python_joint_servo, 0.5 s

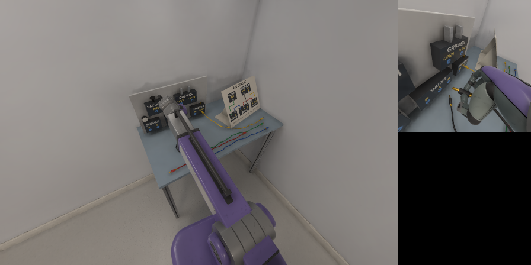R joints -7 98 108 -31 -71 89, 753 9 199, 37 17 -91, 34 -94 -3, 0, tips 17 36 104, 19 58 103, 7 32 70, -8 29 64, -17 31 57. Torso joints 634. Base. Camera 31 142 775, 65 -26 -72, -37 -93 0
arm.servo_j([-0.128, 1.718, 0.108, -0.548, -1.235, 1.551])
arm.gripper.move(0.000)
arm.move_thumb(0.017, 0.036, 0.104)
arm.move_index(0.019, 0.058, 0.103)
arm.move_middle(0.007, 0.032, 0.070)
arm.move_ring(-0.008, 0.029, 0.064)
arm.move_little(-0.017, 0.031, 0.057)
torso.move(0.634)
base.move(0.000, 0.000, 0.000)

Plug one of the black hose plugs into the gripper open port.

arm.servo_j([-0.055, 1.674, 0.185, -0.634, -1.264, 1.685])
arm.move_thumb(0.019, 0.049, 0.096)
arm.move_index(0.022, 0.045, 0.095)
arm.move_middle(0.007, 0.032, 0.071)
arm.move_ring(-0.008, 0.029, 0.063)
